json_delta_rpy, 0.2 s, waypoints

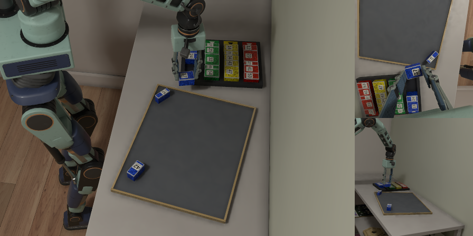R 440 -190 106, -1 0 -100, -99 12 1, 49. Base. Camera 113 -1249 1288, 17 59 -79, 97 -25 2

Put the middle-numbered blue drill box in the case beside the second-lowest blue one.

{"arm": {"position": {"x": 42.9, "y": 84.2, "z": -6.6}, "rotation": {"roll": 0.2, "pitch": -0.5, "yaw": -8.4}, "grip": 0.31}, "base": {"forward": 0.0, "left": 0.1, "turn_left": 0.0}}
